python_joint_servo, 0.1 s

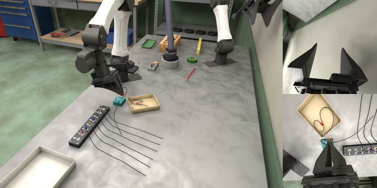R joints -42 -12 134 57 70 82, 275 -359 64, 23 25 -94, 82 -57 5, 3. L joints 10 -38 105 55 87 11, 298 244 297, 82 -18 -54, 10 98 -18, 75. Camera 980 -538 542, -78 29 -56, 34 94 1
right.servo_j([-0.733, -0.210, 2.345, 1.002, 1.220, 1.432])
right.gripper.move(0.003)
left.servo_j([0.166, -0.655, 1.828, 0.967, 1.527, 0.185])
left.gripper.move(0.075)

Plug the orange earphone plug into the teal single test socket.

right.servo_j([-0.700, -0.202, 2.320, 1.023, 1.249, 1.342])
right.gripper.move(0.000)
